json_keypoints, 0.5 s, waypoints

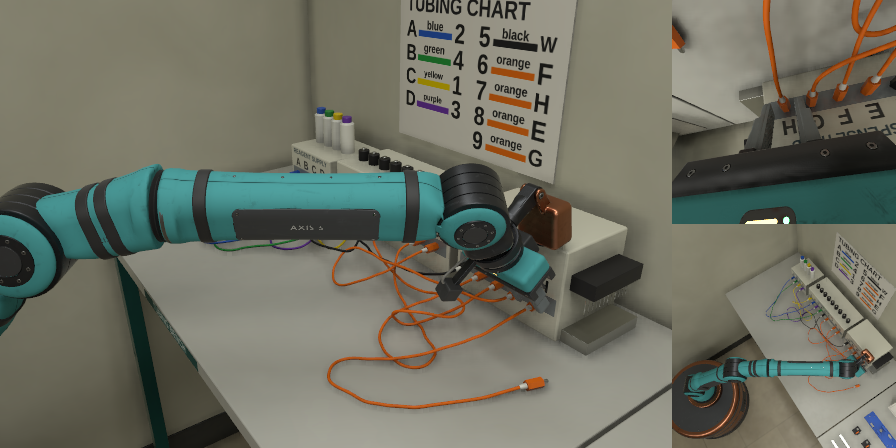R 890 -687 922, 60 -10 -79, 17 99 1, 27. Camera 196 -1045 1384, 61 68 -42, 73 -68 -3
{"arm": {"points": [818.6, -675.3, 1017.1, 886.5, -710.6, 921.7, 894.5, -663.9, 922.0]}}

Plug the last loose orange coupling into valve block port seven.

{"arm": {"points": [742.5, -688.0, 1027.7, 800.8, -739.0, 933.0, 820.0, -695.7, 933.4]}}
